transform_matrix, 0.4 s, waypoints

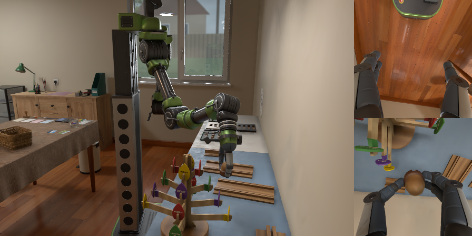R 403 -734 995, -1 4 -100, -5 100 4, 34, tips 0 -25 144, 12 26 146, -12 27 146. L 17 421 887, 0 0 -100, -100 0 0, 126, tips 0 75 145, 12 -74 147, -12 -74 147. Base. Camera 273 -1616 1404, -5 97 -24, 100 5 0
right matrix: -0.999 -0.049 -0.014 0.403 -0.049 0.998 0.039 -0.734 0.012 0.039 -0.999 0.995; gripper: 0.034; thumb: 0.000 -0.025 0.144; index: 0.012 0.026 0.146; middle: -0.012 0.027 0.146
left matrix: 0.000 -1.000 -0.002 0.017 -1.000 0.000 0.000 0.421 0.000 0.002 -1.000 0.887; gripper: 0.126; thumb: 0.000 0.075 0.145; index: 0.012 -0.074 0.147; middle: -0.012 -0.074 0.147
base: 0.000 0.000 0.000

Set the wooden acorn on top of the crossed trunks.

right matrix: -0.997 0.070 -0.025 0.297 0.069 0.997 0.040 -0.772 0.028 0.038 -0.999 1.108; gripper: 0.020; thumb: 0.000 0.007 0.129; index: 0.012 -0.003 0.135; middle: -0.012 -0.001 0.135
left matrix: 0.000 -1.000 -0.001 0.017 -1.000 0.000 0.000 0.421 0.000 0.001 -1.000 0.887
